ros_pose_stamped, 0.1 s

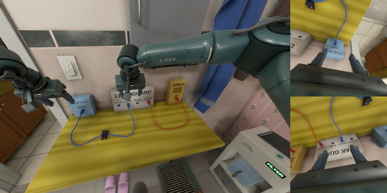R 518 46 998, 48 9 -87, -17 98 1, 70. L 467 338 998, 47 8 -88, -18 98 0, 70. Base. Camera 118 -4 1241, 84 -4 -54, -4 -100 0
right_pose: {position: {x: 0.5182, y: 0.0464, z: 0.9984}, orientation: {x: -0.084, y: 0.965, z: 0.024, w: 0.249}}
right_gripper: {position: 0.0699}
left_pose: {position: {x: 0.4671, y: 0.3377, z: 0.9979}, orientation: {x: -0.087, y: 0.965, z: 0.022, w: 0.247}}
left_gripper: {position: 0.0699}
base: {forward: 0.0000, left: 0.0000, turn_left: 0.000}

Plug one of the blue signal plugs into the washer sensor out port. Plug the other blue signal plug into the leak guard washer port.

right_pose: {position: {x: 0.5107, y: 0.0416, z: 1.0094}, orientation: {x: -0.084, y: 0.965, z: 0.024, w: 0.247}}
left_pose: {position: {x: 0.4586, y: 0.3395, z: 1.0088}, orientation: {x: -0.087, y: 0.965, z: 0.022, w: 0.245}}
